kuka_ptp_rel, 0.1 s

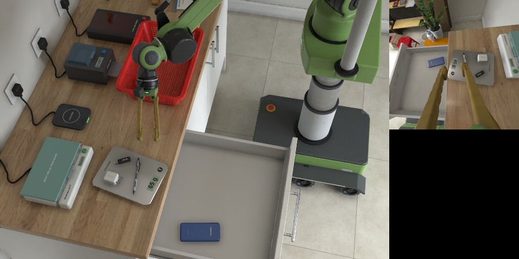R joints -45 39 122 33 69 119, 594 726 1096, -11 61 -78, 99 17 0, 36. Torso joints 333. Camera 221 1498 2404, 15 -53 -84, -97 -23 -3

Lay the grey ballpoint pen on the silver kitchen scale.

; hold
